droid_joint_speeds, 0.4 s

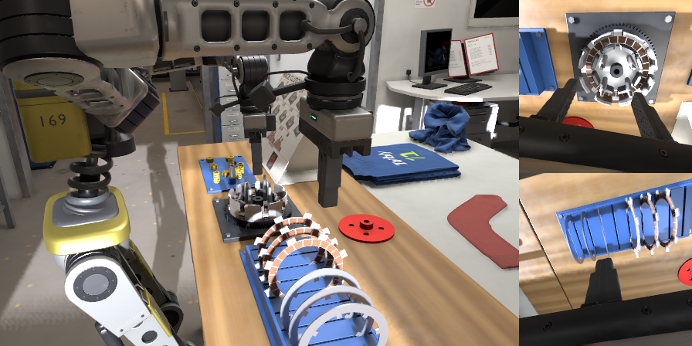R joints 41 120 -40 107 114 -89 7, 256 -519 244, 0 2 -100, 18 98 2, 0. L joints 97 -5 -94 93 -84 80 -107, 328 -126 143, 0 -8 -100, 41 91 -8, 73. Torso joints 434. Base. Camera -13 -915 468, 37 85 -37, 91 -41 -2

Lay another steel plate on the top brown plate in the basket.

[0.02, -0.01, -0.11, 0.04, -0.04, 0.09, 0.00, 0.80, 0.00, 0.00, 0.00, 0.00, 0.00, 0.00, 0.00, 0.34, 0.000, 0.000, 0.000, 0.000]
